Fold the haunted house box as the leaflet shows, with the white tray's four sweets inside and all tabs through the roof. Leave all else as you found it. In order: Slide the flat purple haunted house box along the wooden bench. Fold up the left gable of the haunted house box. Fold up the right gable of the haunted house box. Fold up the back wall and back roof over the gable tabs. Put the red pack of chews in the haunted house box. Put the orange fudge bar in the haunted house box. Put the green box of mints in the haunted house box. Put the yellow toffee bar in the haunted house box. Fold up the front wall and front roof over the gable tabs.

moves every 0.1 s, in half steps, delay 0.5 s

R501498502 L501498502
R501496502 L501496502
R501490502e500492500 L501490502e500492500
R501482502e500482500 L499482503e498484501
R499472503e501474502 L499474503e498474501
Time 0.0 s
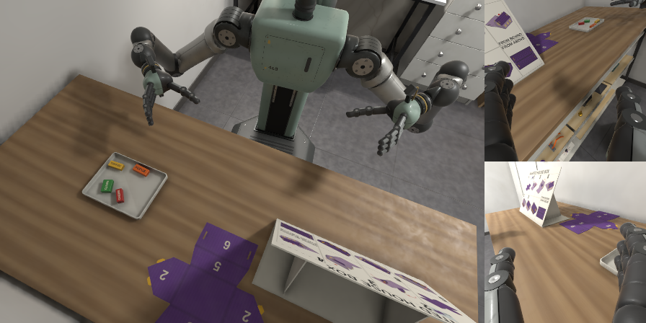C560 R451662383550507414414498450126t500425645i523574647m500574647r477574647e431712491 L592655364411529464470522593126t500576645i523426647m500426647r477426647e674701413

R499466503e501466502 L501466502e498468501
R501458502e500460500 L501458502e500458500
R501450502e496454498 L501450502e503452498
R501446502e493452497 L501446502e505448497
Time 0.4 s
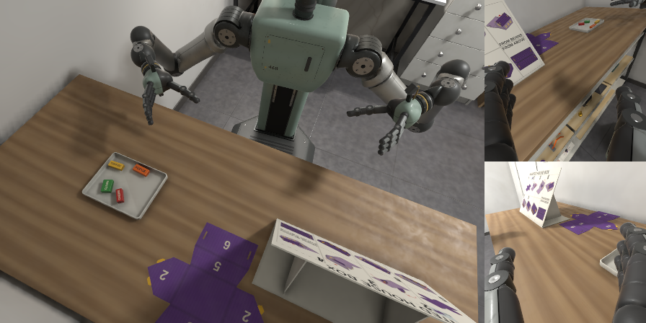C560 R451660383550507414414498450126t500425645i523574647m500574647r477574647e430712491 L592653364411529464470522593126t500576645i523426647m500426647r477426647e674700413

R501450502e496454498 L501450502e503452498
R501456502e500458500 L499456503e500458500
R499458503e502460499 L499460503e498462501
R499458503e502460499 L501458502e500460500
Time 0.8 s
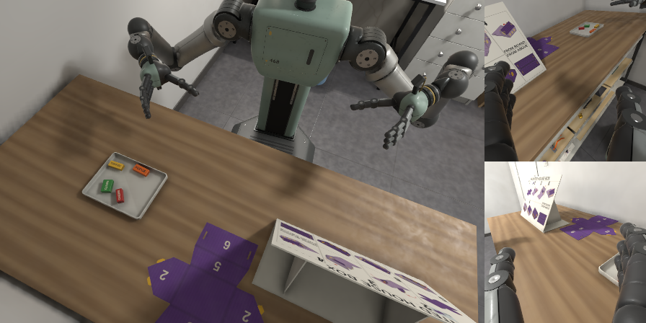C560 R451652383550507414414498450126t500425645i523574647m500574647r477574647e430704491 L592645364411529464470522593126t500576645i523426647m500426647r477426647e674693413

R501456502e500458500 L501456502e500458500
R501456502e500458500 L501456502e500458500
R501456502e500456500 L501454502e499458498
R499454503e500456500 L501454502e499456498
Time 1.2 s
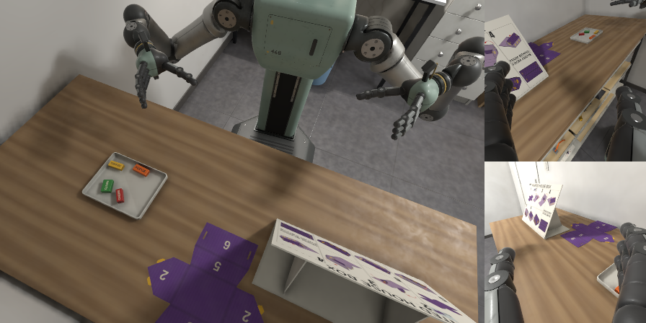C560 R451642383550507414414498450126t500425645i523574647m500574647r477574647e430694490 L592635364411529464470522593126t500576645i523426647m500426647r477426647e675682412

R499454503e500456500 L499454503e500456500
R501454502e500456500 L499454503e500456500
R501454502e498456501 L501454502e500456500
R501456502e500458500 L501458502e501458502
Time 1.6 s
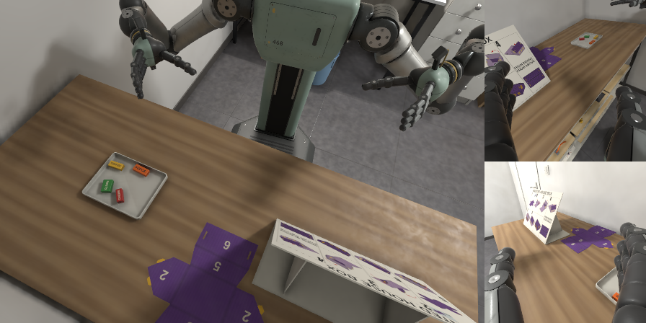C560 R451632383550507414414498450126t500425645i523574647m500574647r477574647e430685490 L592625364411529464470522593126t500576645i523426647m500426647r477426647e675673412

R501458502e500460500 L501458502e501460502
R501456502e500458500 L501456502e500458500
R499456503e500458500 L499456503e500458500
R499458503e501458502 L501458504e498460501
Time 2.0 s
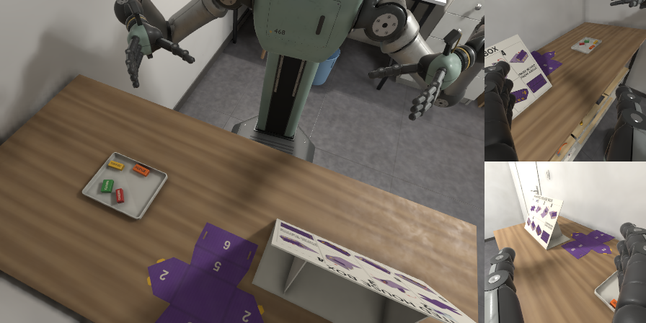C560 R451622383550507414414498450126t500425645i523574647m500574647r477574647e430675490 L592615364411529464470522593126t500576645i523426647m500426647r477426647e675663412

R501456502e500458500 L502458503e500460500
R502456503e499458498 L501456502e500458500
R502458503e500460500 L501458502e500458500
R499460503e501462502 L499460503e498462501
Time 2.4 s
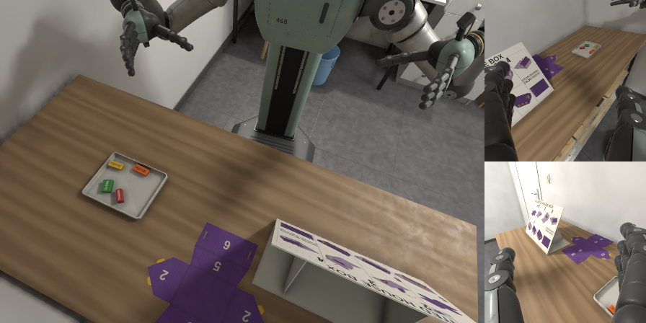C560 R451613383550507414414498450126t500425645i523574647m500574647r477574647e429666490 L592606364411529464470522593126t500576645i523426647m500426647r477426647e675654412

R499460503e500460500 L499460503e498462501
R501458502e500460500 L501458502e500460500
R501462502e503462501 L501462502e499464503
R501470502e507466503 L501470502e494470506
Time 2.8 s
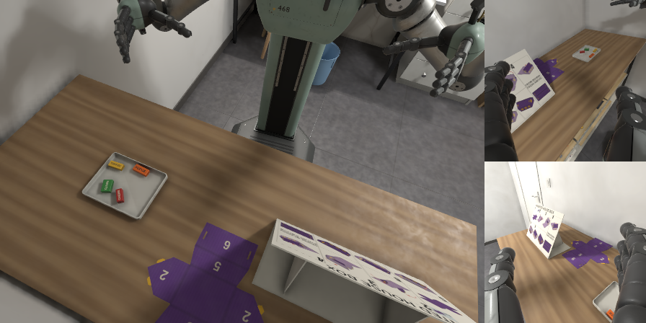C560 R451604383550507414414498450126t500425645i523574647m500574647r477574647e429656490 L592597364411529464470522593126t500576645i523426647m500426647r477426647e675645412

R499480503e507476503 L499480503e496480505
R499488503e501488502 L501488504
hold
R501496502
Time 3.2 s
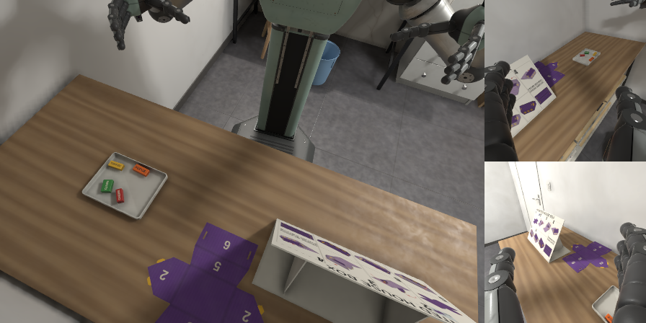C560 R451595383550507414414498450126t500425645i523574647m500574647r477574647e430648490 L592588364411529464470522593126t500576645i523426647m500426647r477426647e675636412

hold
L501498502
hold
E500507
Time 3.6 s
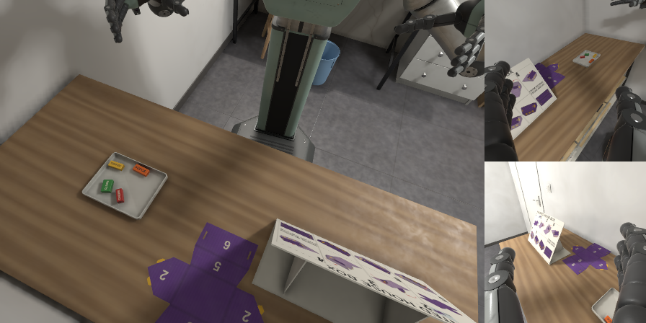C560 R451592383550507414413498450126t500425645i523574647m500574647r477574647e431642491 L592585364411529464470522593126t500576645i523426647m500426647r477426647e674631413

E499527
E498551
E497564
E498555
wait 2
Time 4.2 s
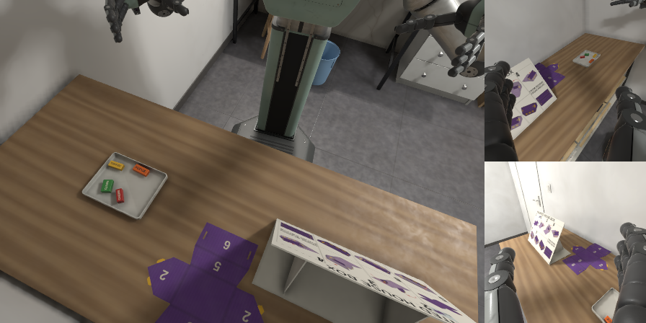C560 R451591383550507414414498450126t500425645i523574647m500574647r477574647e431642491 L592585364411529464470522593126t500576645i523426647m500426647r477426647e674631413

hold
hold
hold
hold
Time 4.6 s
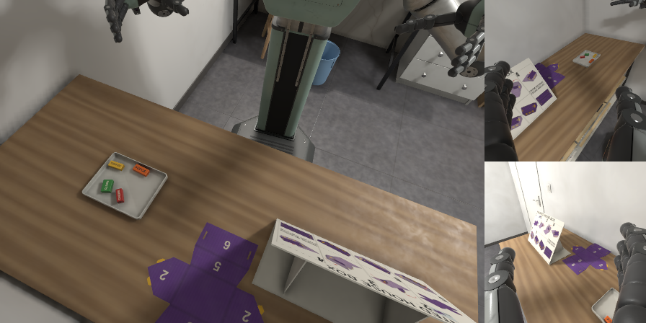C560 R451591383550507414414498450126t500425645i523574647m500574647r477574647e431642491 L592585364411529464470522593126t500576645i523426647m500426647r477426647e674631413

hold
R508508487485494520500t500503500i500497500m500497500r500497500 L489508498478514496500t500496500i500504500m500504500r500504500e508504526
R516516470467486541500t500507500i500493500m500493500r500493500 L477520491454528492500t500493500i500507500m500507500r500507500e518502555
R519522461458482552500t500510500i500491500m500491500r500491500 L471526486441536491500t500490500i500510500m500510500r500510500e524490556
R521522459454482557500t500510500i500490500m500490500r500490500 L468528485437540492500t500490500i500510500m500510500r500510500e517486529
R521522459453482556500t500509499i500490499m500490499r500490499 L467530483435538493500t500491500i500510500m500510500r500510500e503496498
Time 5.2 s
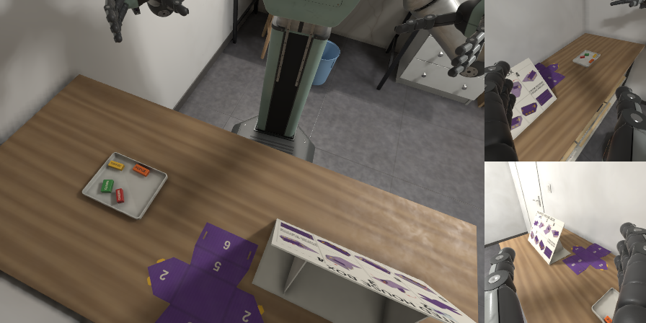C560 R451591383550507414414498450126t500425645i523574647m500574647r477574647e431642491 L592585364411529464470522593126t500576645i523426647m500426647r477426647e674631413

R523524458451482557500t500507500i500489500m500489500r500489500 L466530485432538495500t500492500i500510500m500510500r500510500e497498481
R523524458450484558500t500506500i500489500m500489500r500489500 L464528486430536496500t500494500i500511500m500511500r500511500
R524522460450484558500t500506500i500489500m500489500r500489500 L464528486430534496500t500494500i500511500m500511500r500511500
R524522460450484558500t500507500i500489500m500489500r500489500 L464530486431534498500t500493500i500511500m500511500r500511500
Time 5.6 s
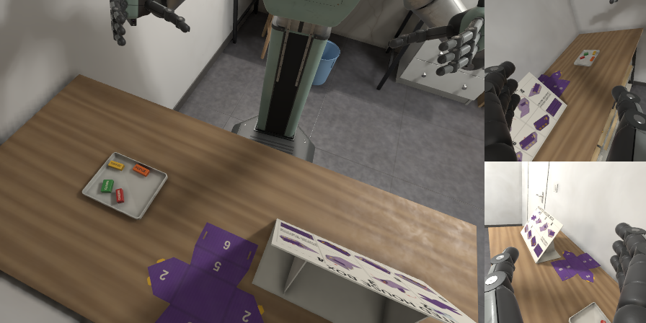C560 R454595378556504417423466446118t500431646i523567647m500567647r477567647e430642489 L588588362407525473488549586118t500569645i523433647m500433647r477433647e678630422

R523522463451484557500t500508499i500489500m500489500r500489500 L464530486431534501500t500492499i500511500m500511500r500511500
R523524463450486558500t500509499i500489500m500489500r500489500 L464532486429534502500t500491499i500512500m500512500r500512500
R523524463449486556500t500509500i500488500m500488500r500488500e480472460 L464532486429532502500t500491500i500512500m500512500r500512500
R521524464450484555500t500510500i500488500m500488500r500488500e484474455 L464532486432530502500t500491500i500512500m500512500r500512500
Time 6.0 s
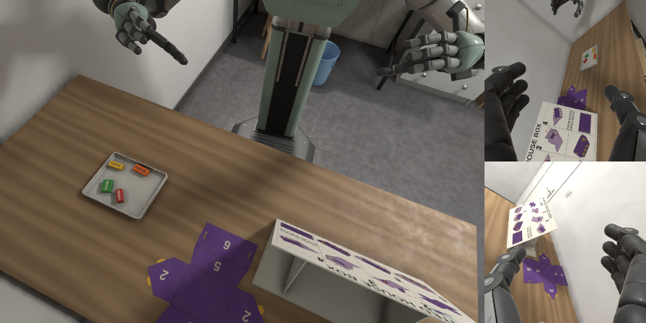C560 R459600368566501425455421459096t500440646i523554647m500554647r477554647e427639484 L580595358403520490512585552096t500559646i523446647m500446647r477446647e678628419

R523524466452484554500t500510500i500488500m500488500r500488500 L463532488431530505500t500490500i500512500m500512500r500512500
R523524466452484554500t500510500i500488500m500488500r500488500 L463534488431532505500t500490500i500512500m500512500r500512500
R521524467450484555500t500510500i500488500m500488500r500488500 L462536487431532505500t500490500i500512500m500512500r500512500
R521524467449482556500t500511500i500494500m500494500r500494500 L461536488430534506500t500489500i500506500m500506500r500506500
